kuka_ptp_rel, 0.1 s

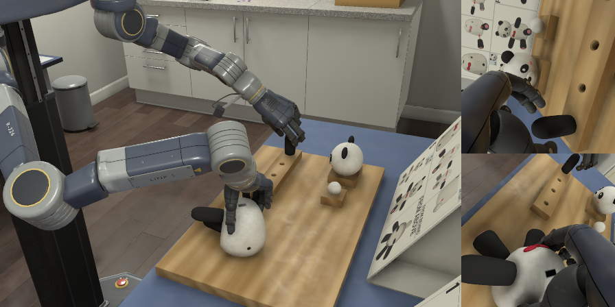R joints 21 63 -63 61 84 -84 -59, 534 -57 102, -7 -7 -100, -4 100 -6, 77, tips 15 5 124, 21 98 125, 4 97 125, -12 91 122, -28 92 108. L joints 74 59 -97 111 20 -64 9, 506 310 103, 23 49 -84, -91 43 1, 45, tips 15 -16 125, 24 -76 125, 6 -77 125, -10 -40 66, -21 -39 60. Torso joints 585. Base. Camera 861 -716 654, -40 78 -48, 90 44 -4

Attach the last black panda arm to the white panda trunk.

R: PTP_REL {A1 -2.84, A2 1.65, A3 0.26, A4 -4.81, A5 1.39, A6 -3.29, A7 -7.64}
R: GRIP(62.1)
L: PTP_REL {A1 0.21, A2 -0.23, A3 -0.33, A4 -0.66, A5 -0.23, A6 0.80, A7 -0.18}
L: GRIP(45.6)
